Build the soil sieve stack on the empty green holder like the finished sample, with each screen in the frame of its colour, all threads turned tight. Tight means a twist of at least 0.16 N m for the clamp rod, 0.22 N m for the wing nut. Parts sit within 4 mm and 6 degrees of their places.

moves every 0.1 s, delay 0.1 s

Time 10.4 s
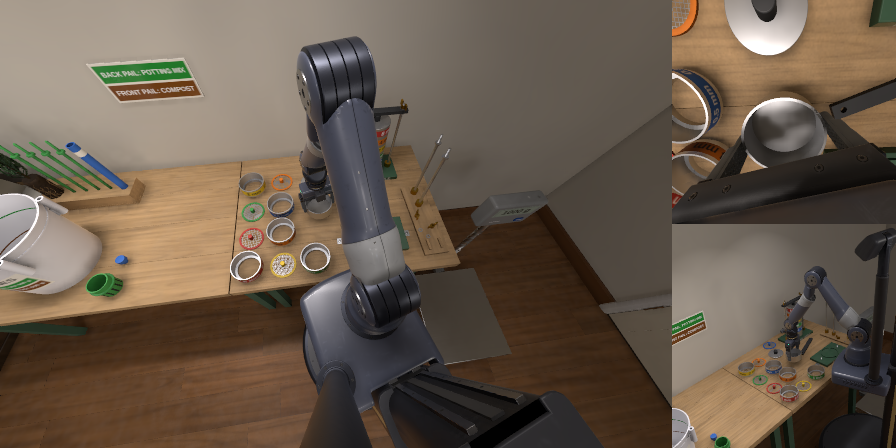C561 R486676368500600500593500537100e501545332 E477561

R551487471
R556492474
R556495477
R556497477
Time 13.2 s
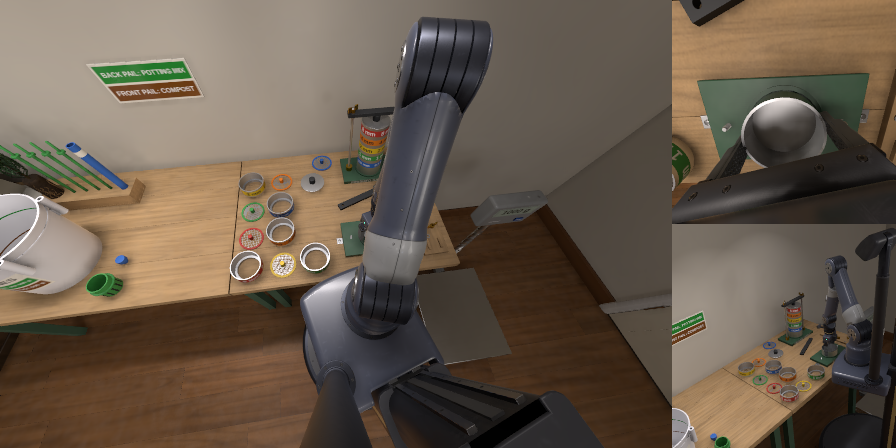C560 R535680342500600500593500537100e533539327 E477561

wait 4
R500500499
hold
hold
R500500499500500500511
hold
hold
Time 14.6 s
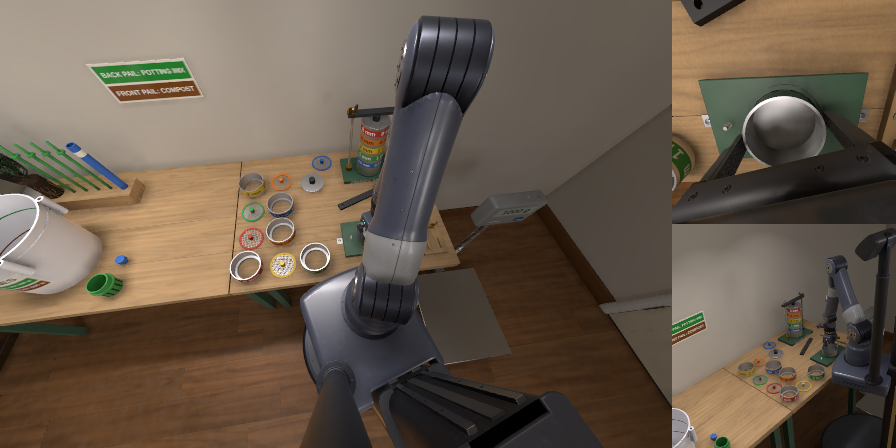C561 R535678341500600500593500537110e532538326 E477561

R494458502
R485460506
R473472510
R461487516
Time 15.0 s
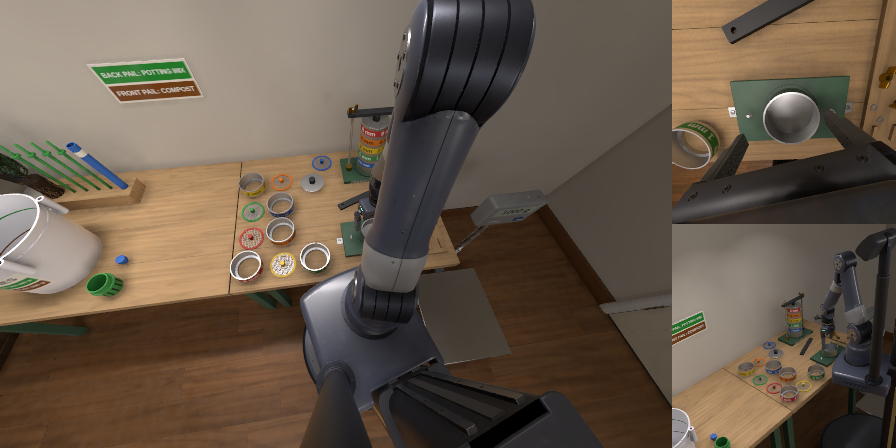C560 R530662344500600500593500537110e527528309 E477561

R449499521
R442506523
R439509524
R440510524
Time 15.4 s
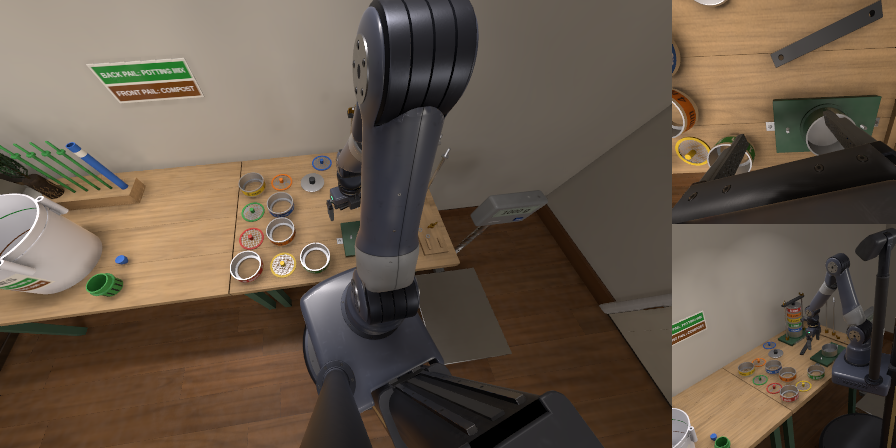C560 R507662353501600500593499537110e518529311 E477561

R441511523
R440511522
R439511523
R438510522
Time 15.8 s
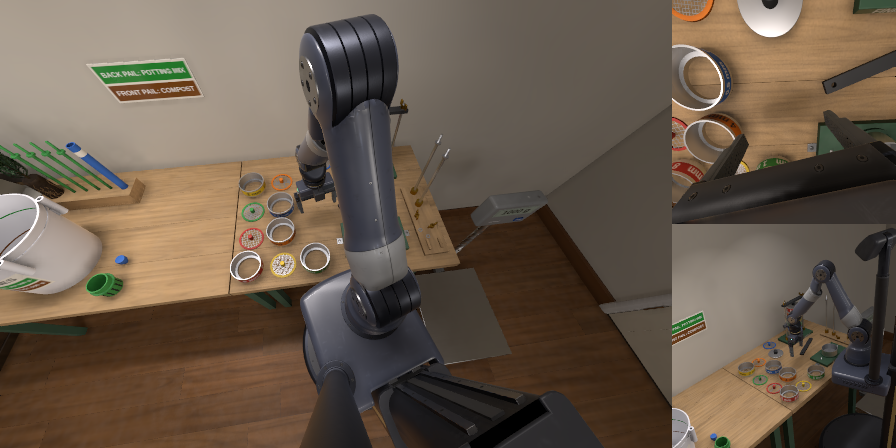C560 R481666363501600500593499537110e504536320 E477561

R439508520
R445507517
R451507514
R463508510
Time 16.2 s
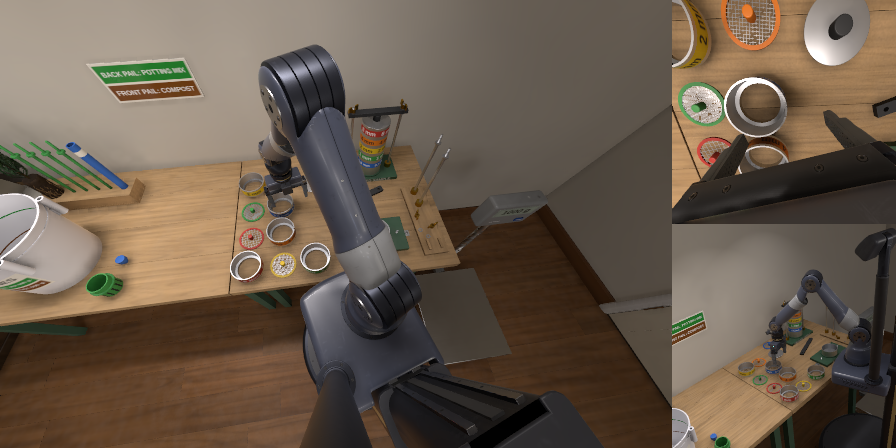C561 R455669371501600500593499537110e489546326 E477561

R478509505
R490508502
R497504501
R500500500
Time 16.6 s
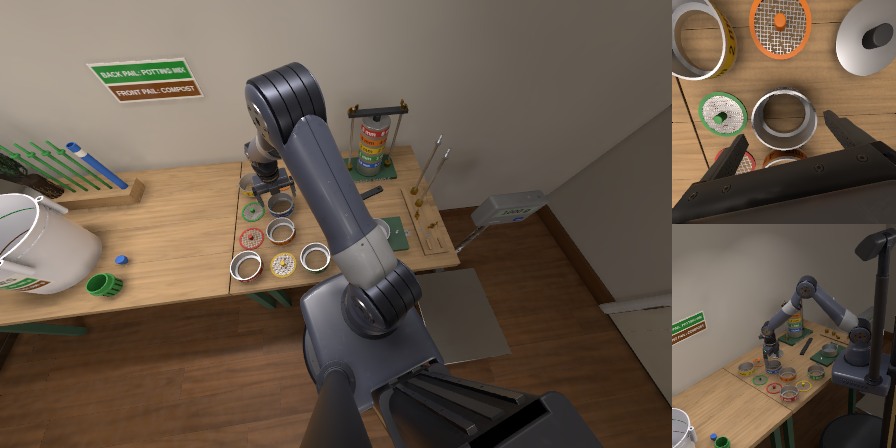C561 R446673373501600500593499537110e482552329 E477561

hold
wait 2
R501499500
R502498500
hold
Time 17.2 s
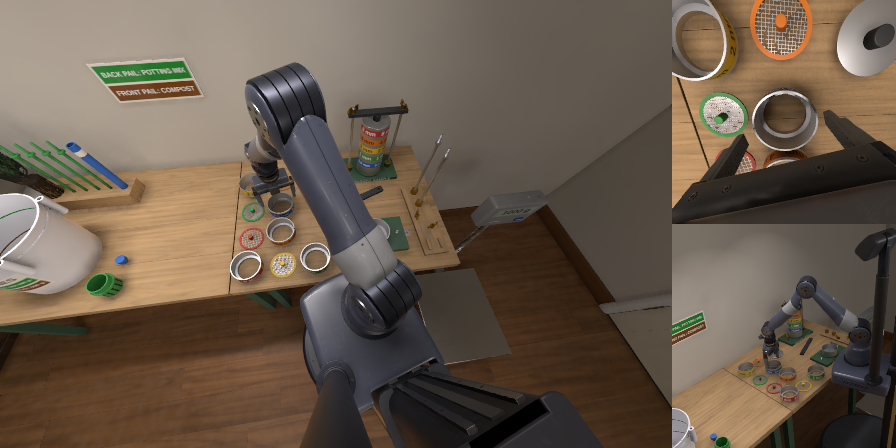C561 R446673374500600500593500537110e482552329 E477561

hold
hold
R501512500
R502525500
R502528499
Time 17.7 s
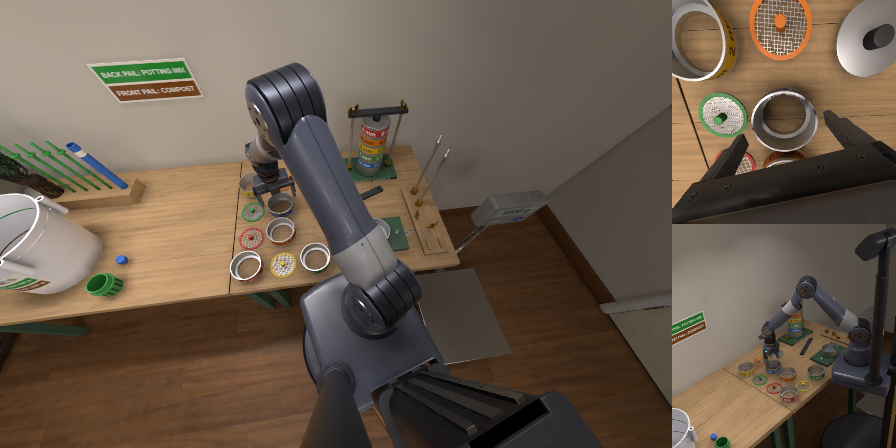C560 R447675374500600500593500537110e482553330 E477561

R501522499500500501481
R501512499
hold
R501500500
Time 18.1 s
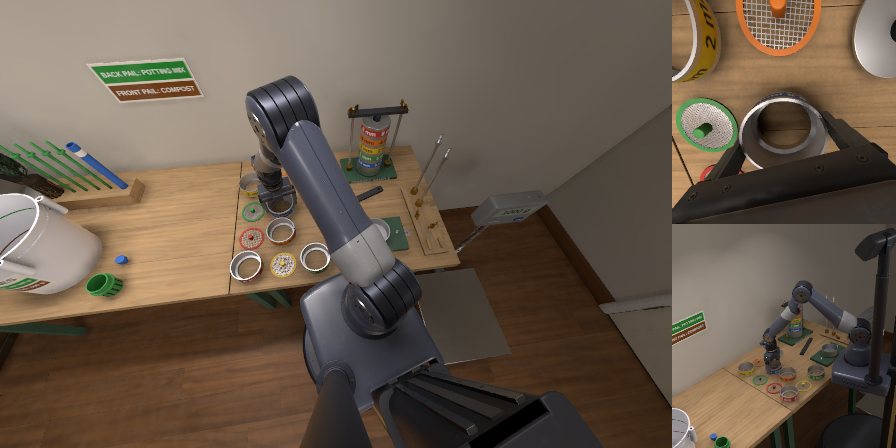C561 R447684374500600500593500537100e479559334 E477561

R502498500
R506489501
R513478502
R528470503
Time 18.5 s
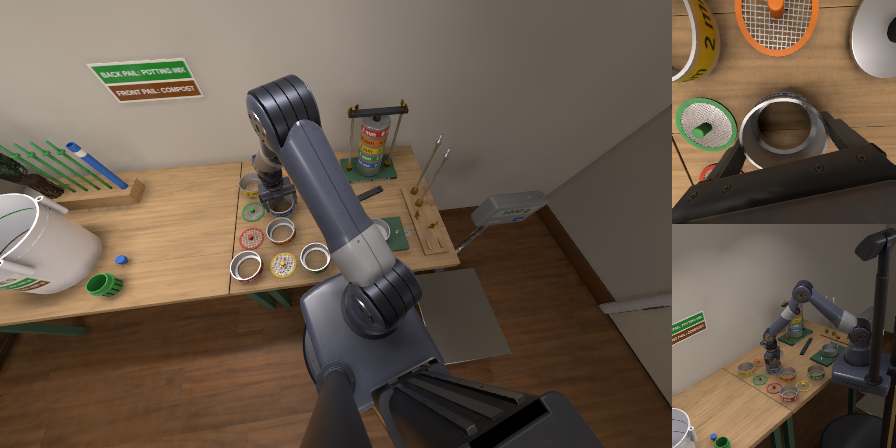C561 R448683374500600500593500537100e480557333 E477561

R544469503
R556473499
R561480493500500499500
R562485486
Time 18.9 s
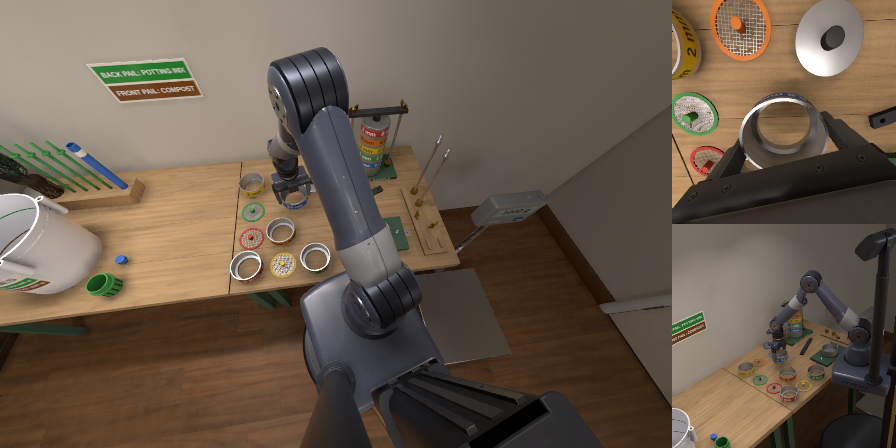C561 R465671375499600500593501537100e493546329 E477561

R562489481
R561492477
R560494474
R560496471
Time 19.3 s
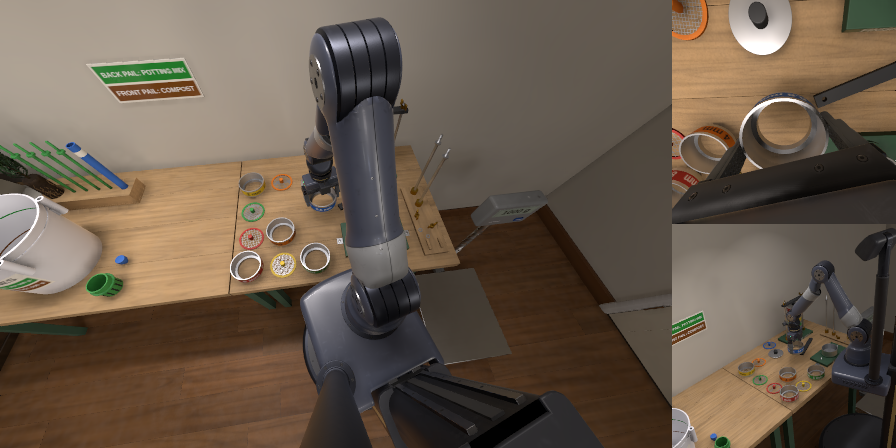C561 R491666367499600500593500537100e508537323 E477561

R559497470
R557498469
R553498468
R547499470
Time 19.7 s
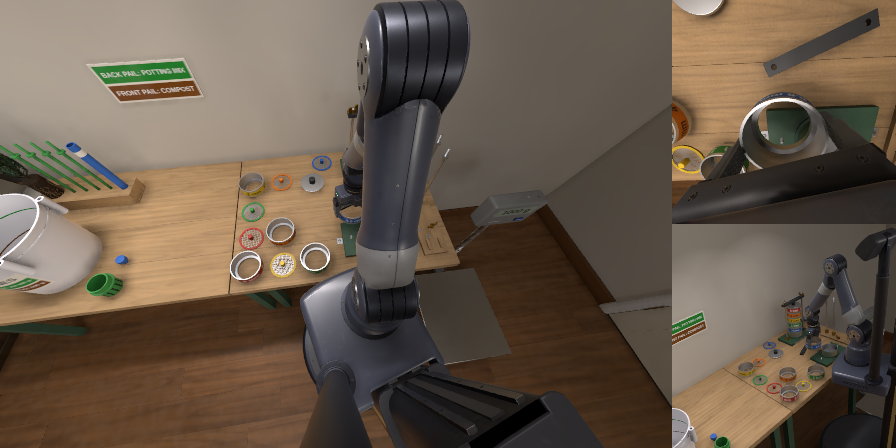C560 R517664354499600500593501537100e521531315 E477561

R537501474
R525504481500500499500
R515506488
R507505495
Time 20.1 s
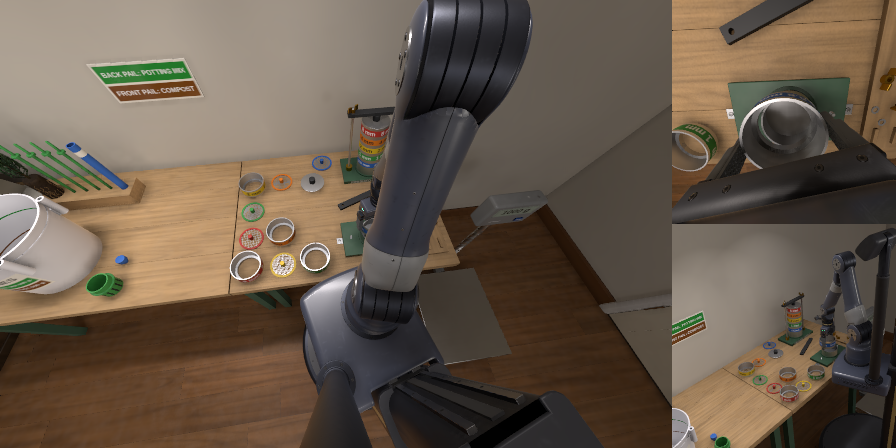C560 R533665343500600500593500537100e529529310 E477561

hold
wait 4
R500500500
hold
R500500500
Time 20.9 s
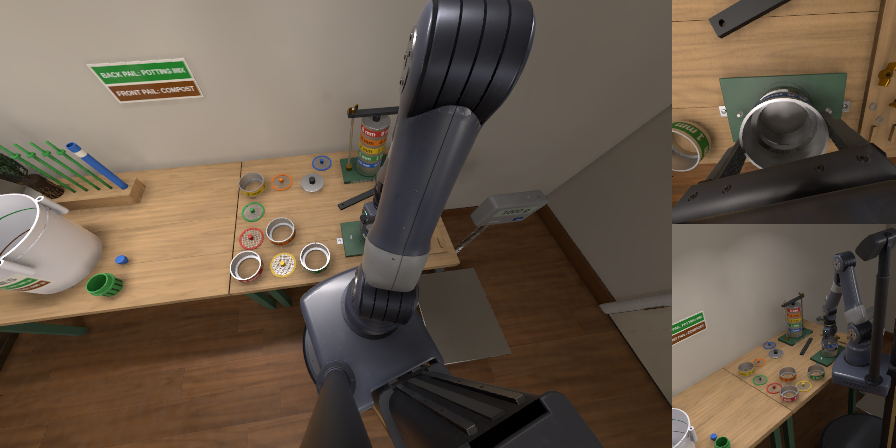C560 R535667342500600500593500537100e530529311 E477561

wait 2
R500502499
R500505499
R500506500
R500505500
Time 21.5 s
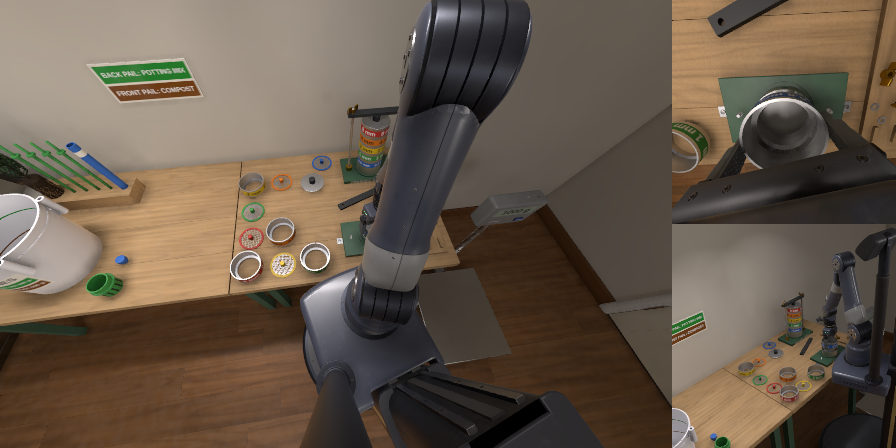C560 R535668342500600500593500537100e530530313 E477561

R501506500
R501508499
R500507499
R500505500
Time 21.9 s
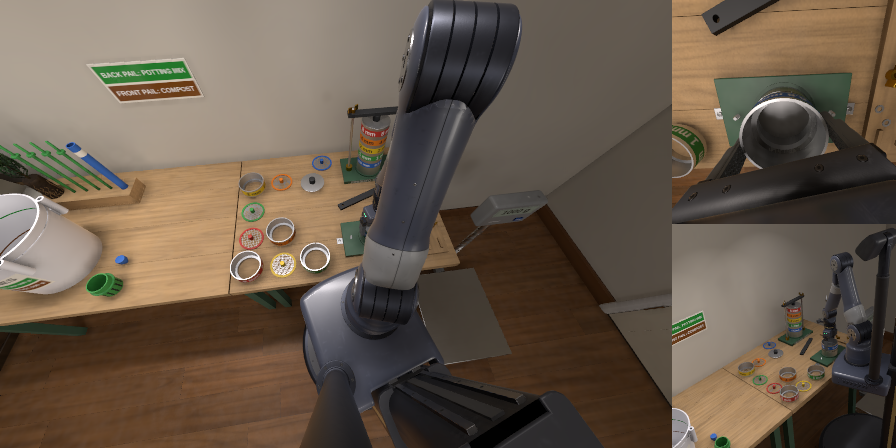C560 R535671342500600500593500537100e531532316 E477561

R500503500
hold
hold
R500500500500500500500
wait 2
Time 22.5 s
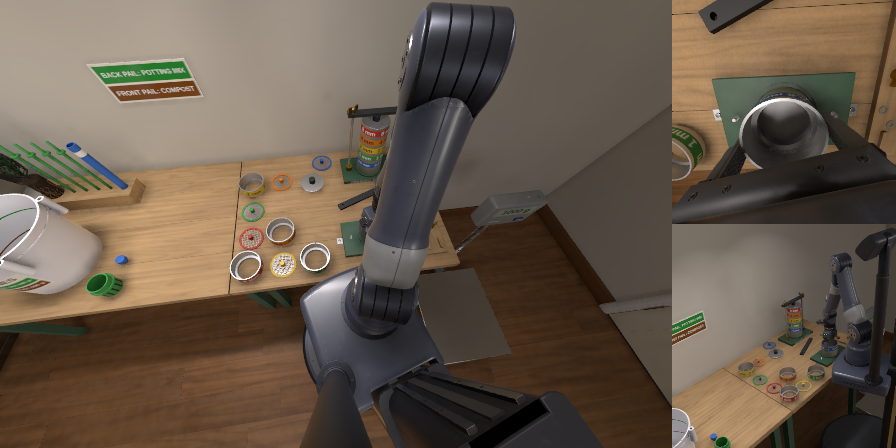C560 R535672342500600500593501537100e531533318 E477561

hold
R500500500500500500510
hold
hold
hold
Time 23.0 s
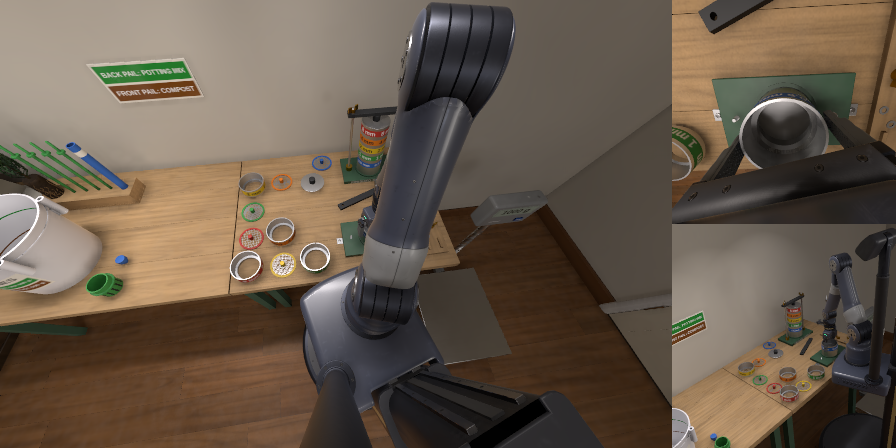C560 R535672342500600500593500537110e531533318 E477561

R500495499
R500484499
R499470500
R497455502
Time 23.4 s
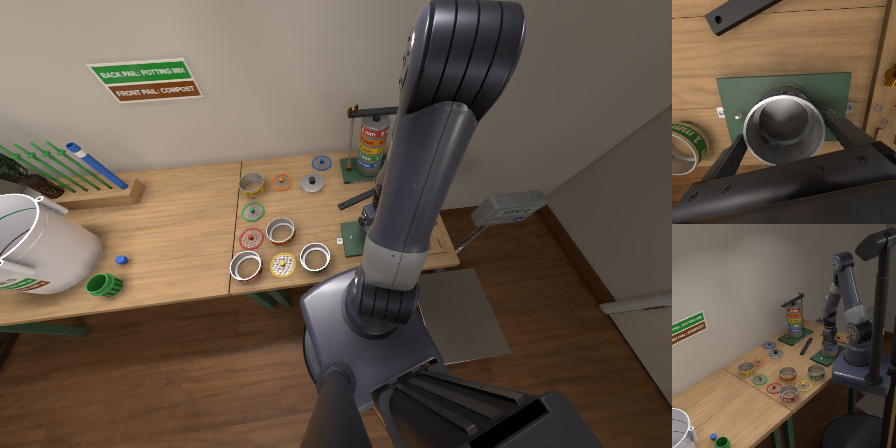C561 R534667341500600500593500537110e530531314 E477561

R492445504
R485442508
R476446515500500500460
R468456526500500500460
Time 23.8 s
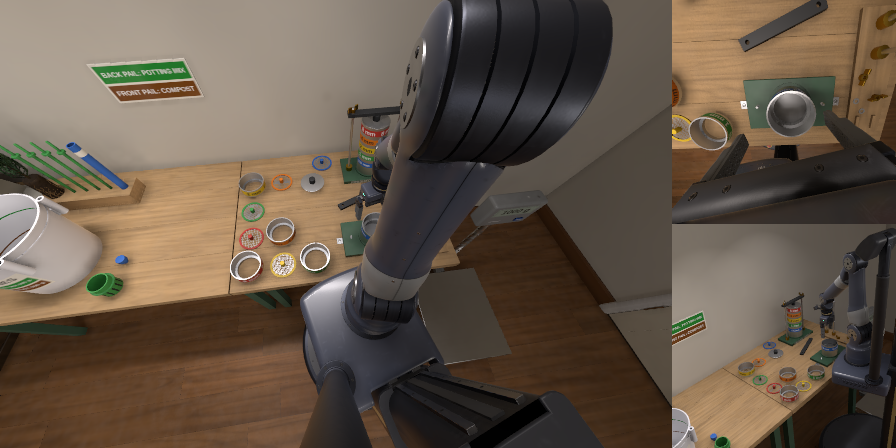C560 R530644345500600500593500537110e525523290 E477561

R463468536500500500460
R462478545500500500460
R464484551500500501460
R468487555500500501460
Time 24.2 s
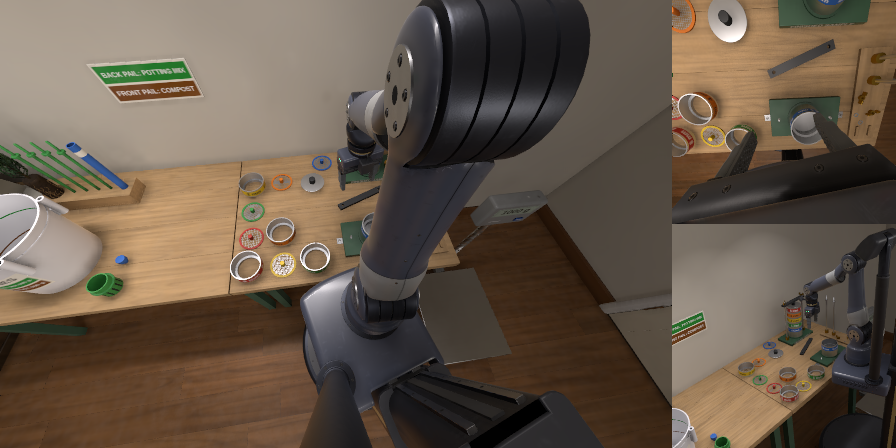C560 R514630361501600500593499537079e522523290 E477561

R472489557500500500460
R474491559
R476493560
R477495560
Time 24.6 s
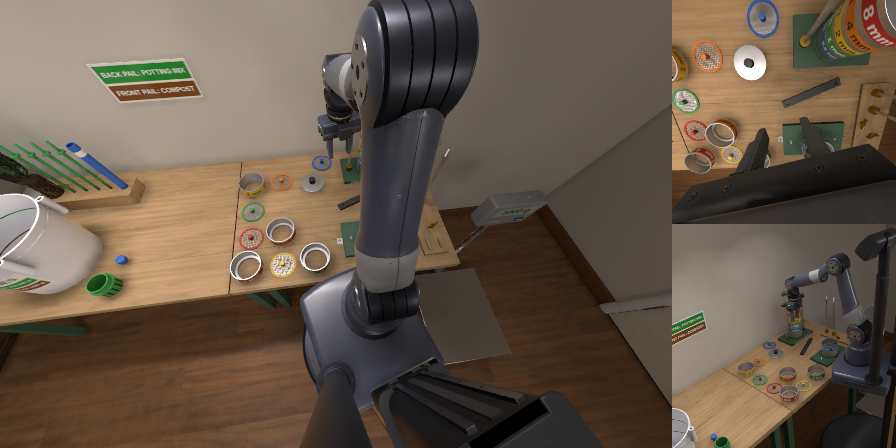C560 R502625387501600500593499537043e517529310 E477561

R478499559
R479503560
R480511559
R482523553
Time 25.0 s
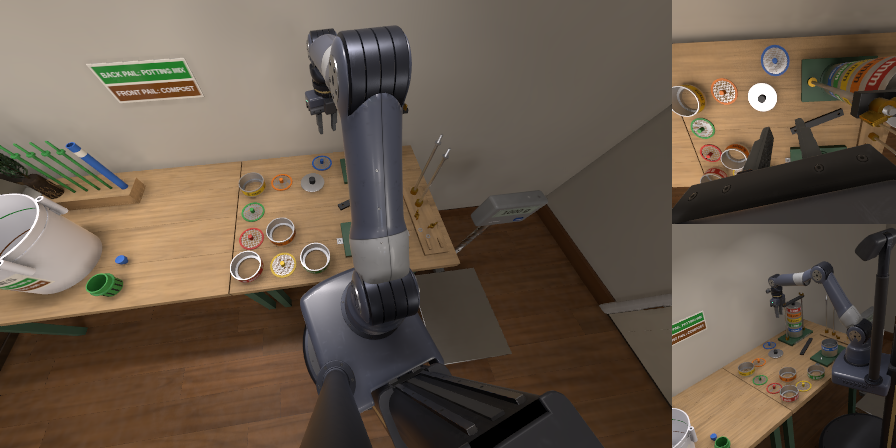C561 R492626413501600500593499537034e511542331 E477561

R485537545
R489550534
R493558523
R496560514
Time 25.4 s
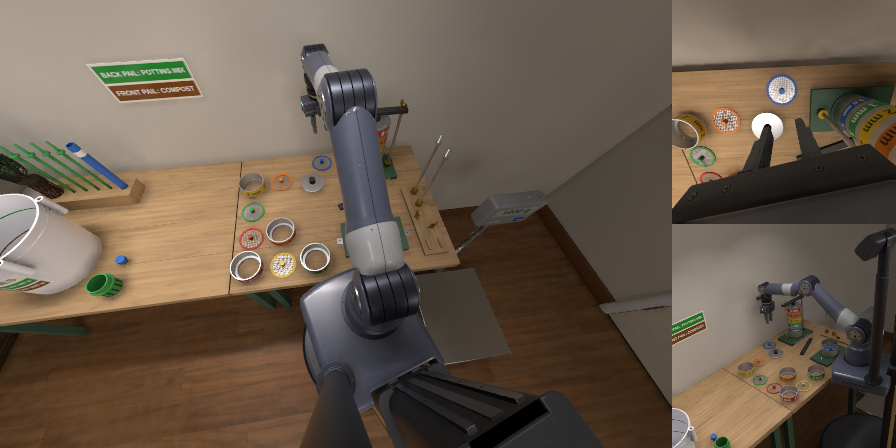C561 R486644431501600499593499537034e506563350 E477561

R498558508
R500551504
R500540501
R501528500
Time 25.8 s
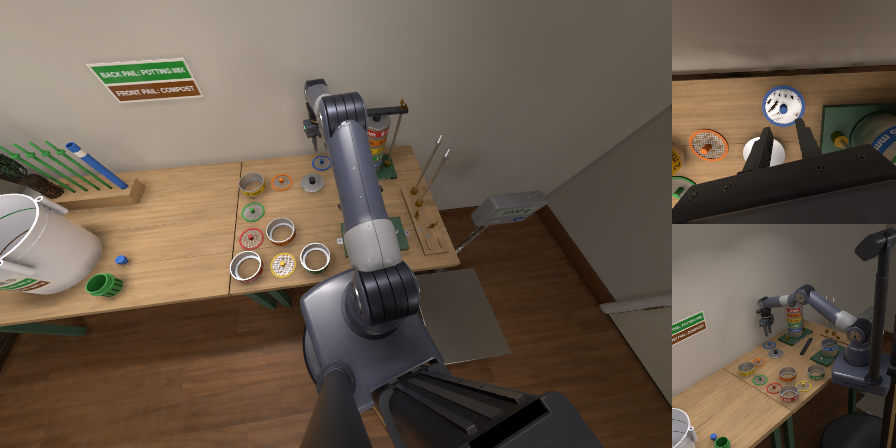C561 R485668434501600500593499537034e504577357 E477561

R501518499
R501507500
R500501499
hold
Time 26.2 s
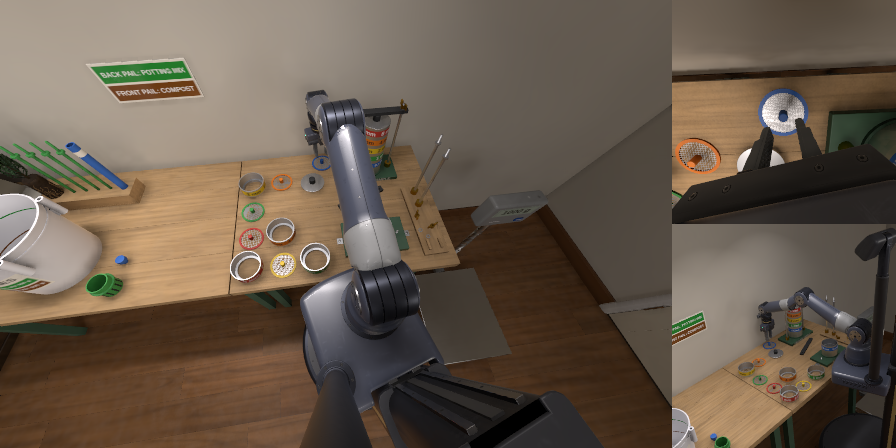C561 R485675434501600500593499537034e504582359 E477561

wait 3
R501499499
hold
R501499499
hold
hold
R500512500
R500524501
R500527501
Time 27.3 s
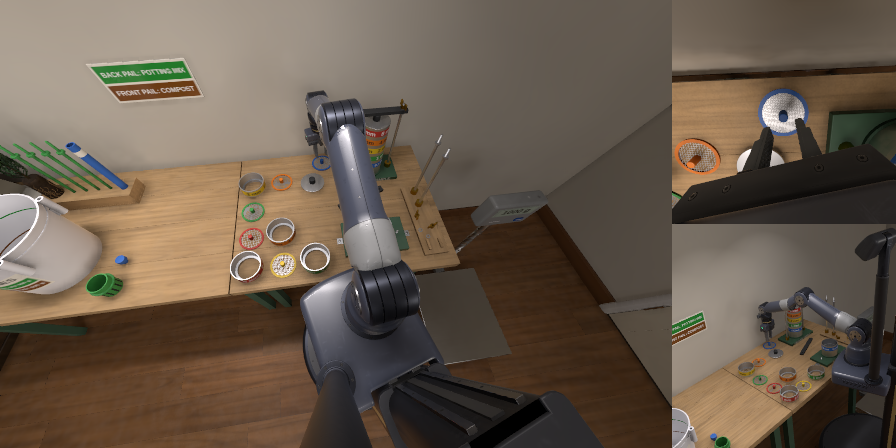C561 R485676434501600500593499537034e504583360 E477561

R501521501500500501474
R501512500
hold
hold
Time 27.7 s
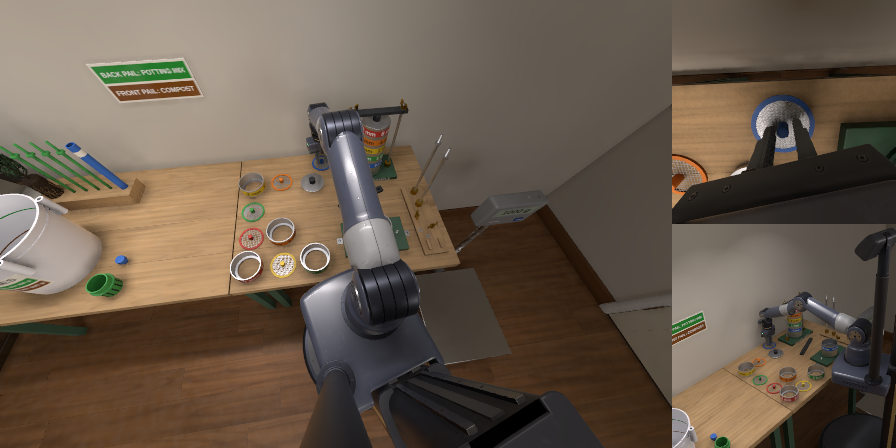C561 R485686435500600500593500537023e504590361 E477561

R500499499
hold
R501497498
R502488494
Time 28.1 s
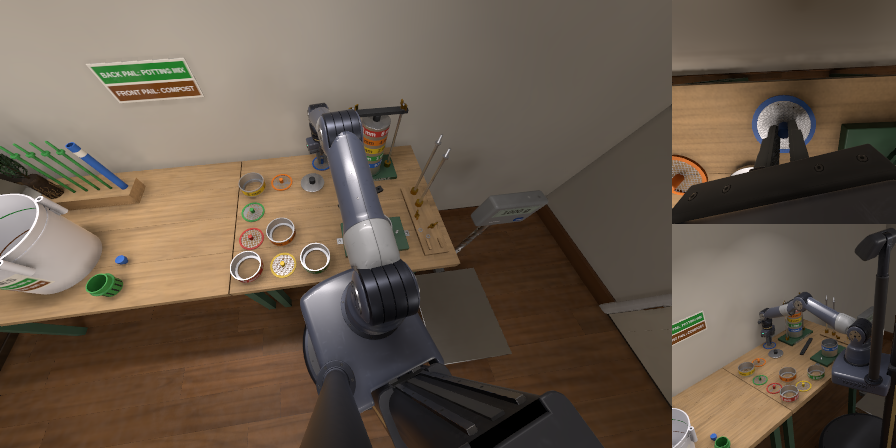C561 R485686435500600500593500537015e504590361 E477561

R504479488
R509475472
R515476456
R519480446
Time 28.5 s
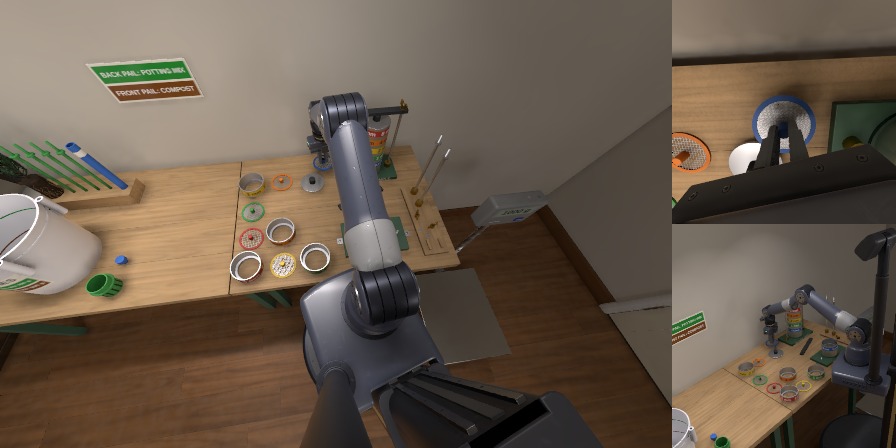C561 R488678426500600501593500537015e505578357 E477561

R522485443
R524486443
R527483444
R531479448
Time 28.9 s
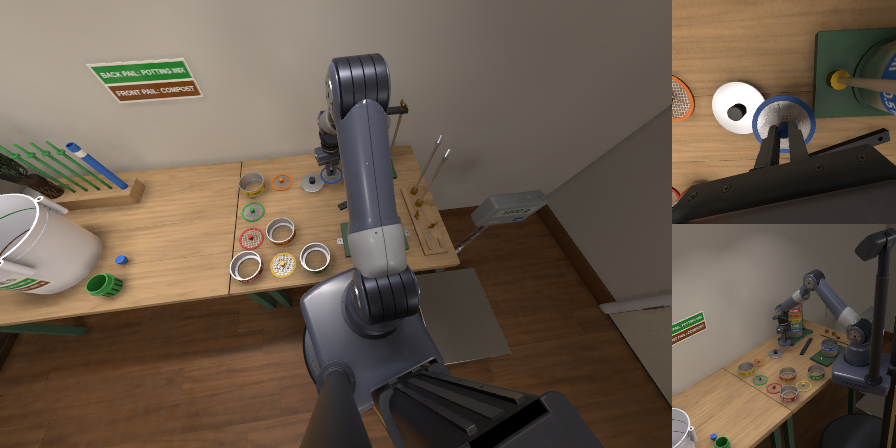C561 R497671402500600501593500537015e510555344 E477561

R534475451
R535475453
R537477452
R536483450
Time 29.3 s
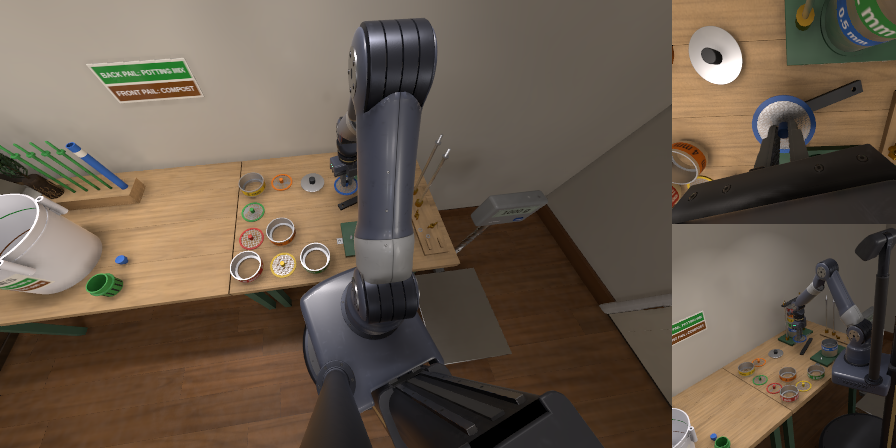C561 R512661380499600501593500537015e517539328 E477561

R534488448
R532493446
R531498447
R526501453
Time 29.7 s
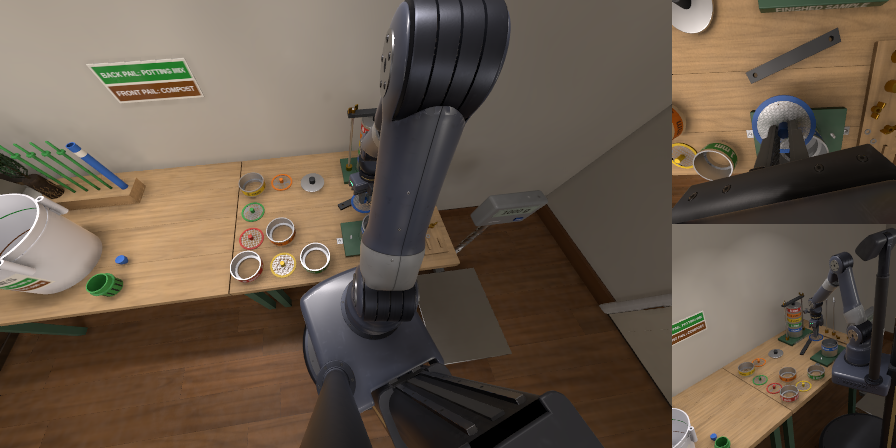C560 R526656358499600501593500537015e524529311 E477561

R521503461
R515506473
R509507484
R504504493
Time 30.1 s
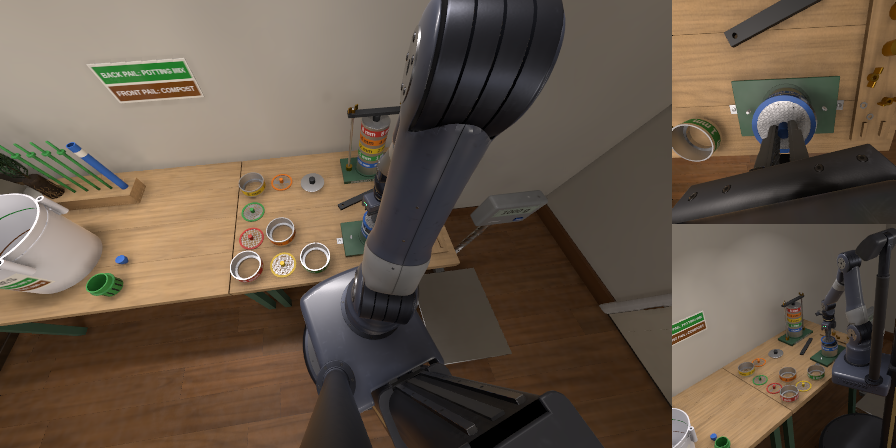C560 R534658343499600500593500537015e528526302 E477561

hold
R500500500
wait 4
R500500501
hold
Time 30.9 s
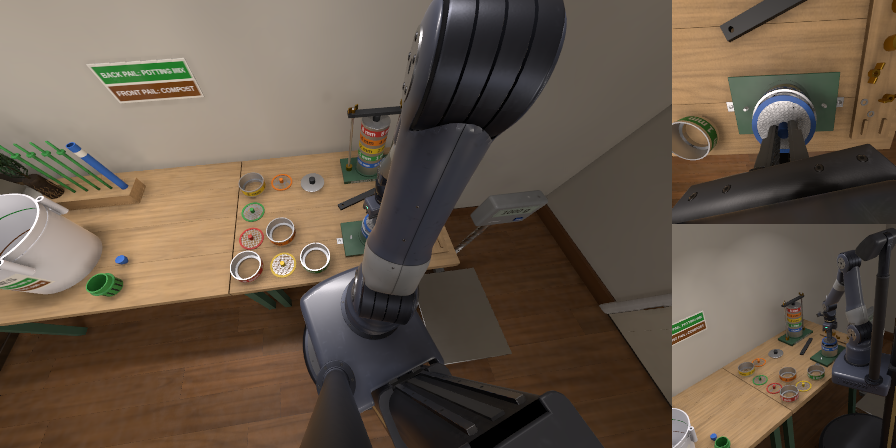C560 R534659341500600500593500537015e528526302 E477561

hold
hold
R501502500
R502505499
R502506499
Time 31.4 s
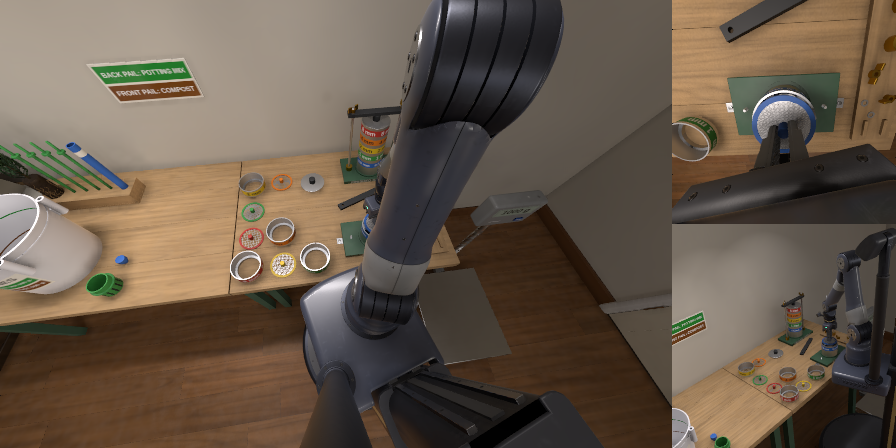C560 R535660342500600500593500537015e528526303 E477561

R501506500
R500511500
R500516500
R500518500
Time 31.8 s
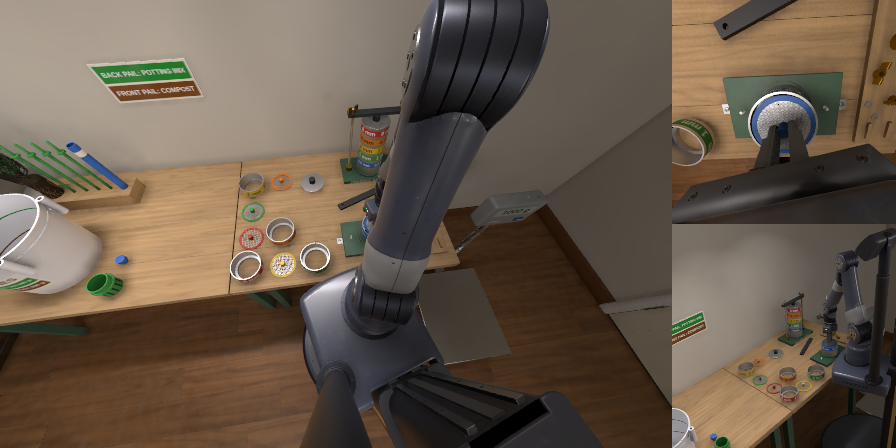C560 R535664342500600500593500537015e529528307 E477561

R500518500
R500514499
R500509499
hold
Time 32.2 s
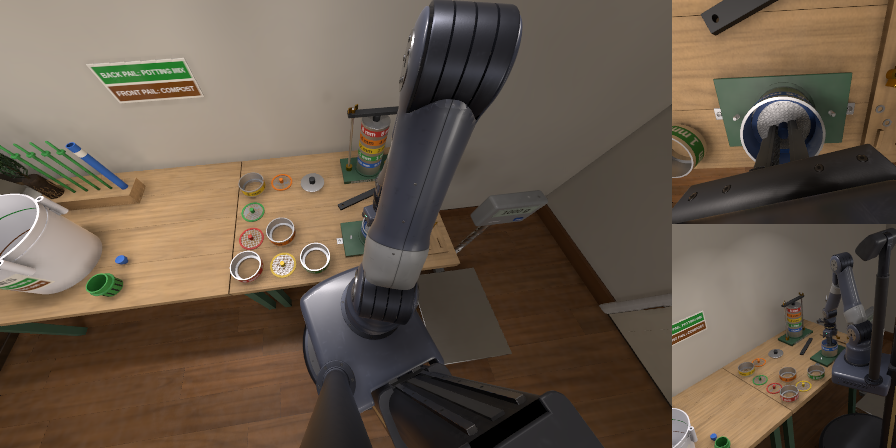C560 R535671341500600500593500537015e531532316 E477561

hold
R500501500500500499520
hold
hold
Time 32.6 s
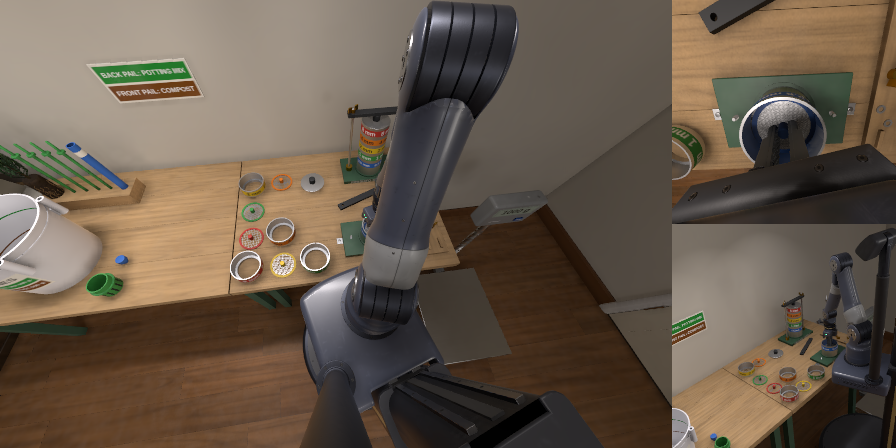C560 R535672342500600500593500537020e531532317 E477561

hold
hold
hold
R500497500
R500488500
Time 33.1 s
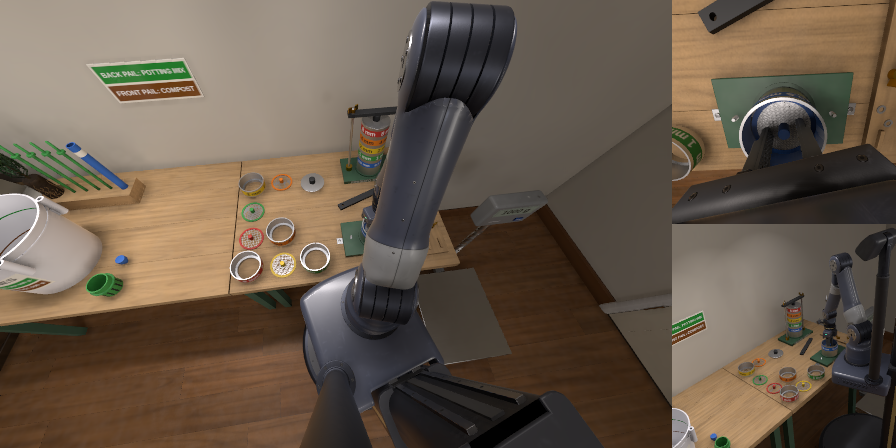C560 R535672342501600500593499537035e531532317 E477561

R500477499
R497470499
R492469499
R482477498
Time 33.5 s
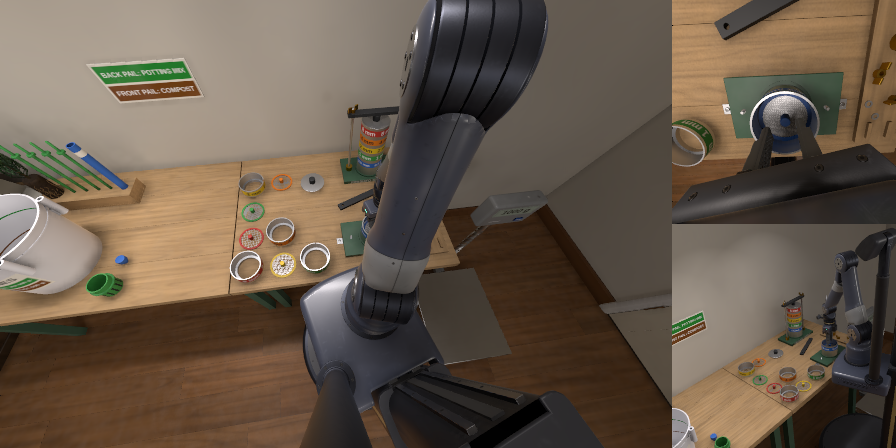C560 R534661341501600500593499537035e529527307 E477561

R471487496500500501540
R459498489500500501540
R451507481500500500540
R446513475500500500540
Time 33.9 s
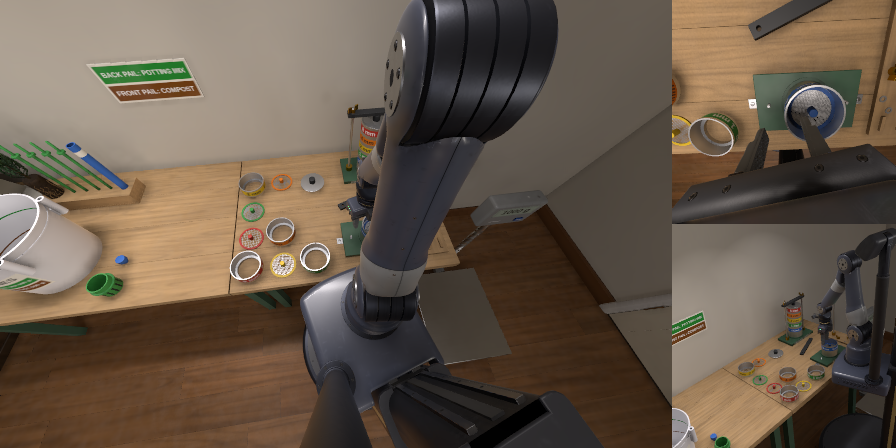C560 R519657338501600500593499537052e523525297 E477561

R447516473500500501540
R449518473500500501540
R451519473499500501535
R458519475
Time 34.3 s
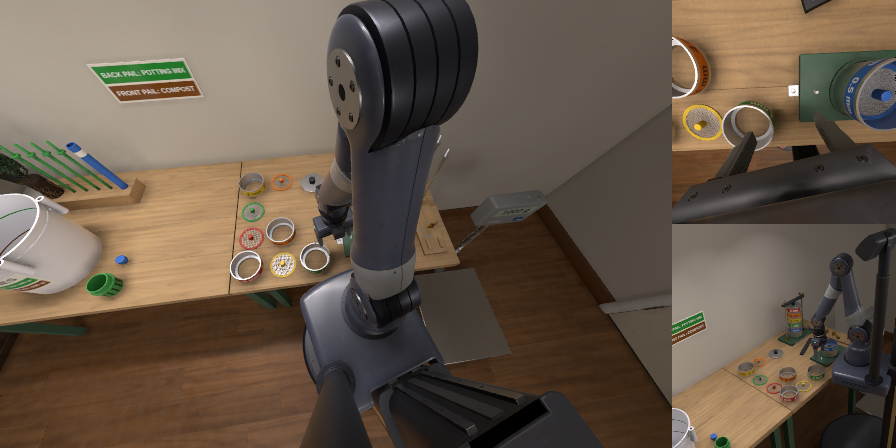C560 R496664327501600501593498537088e512526300 E477561

R466518481
R477516487
R487513492
R494508496
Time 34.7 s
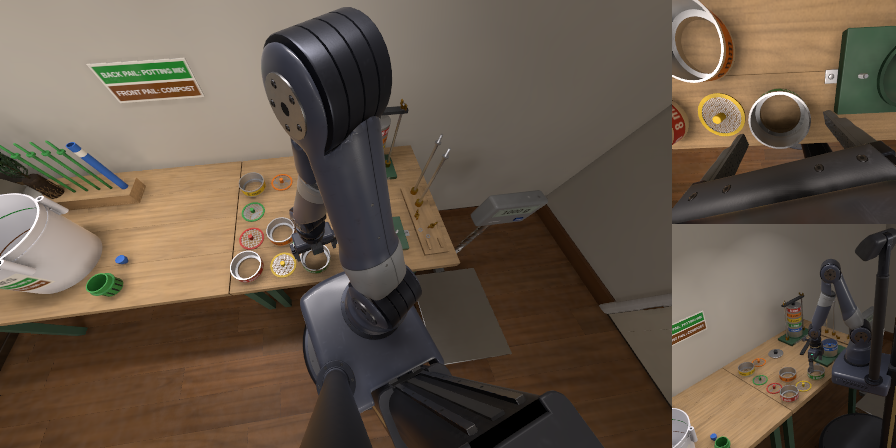C560 R484671319501600500593499537110e498530304 E477561

hold
hold
hold
hold
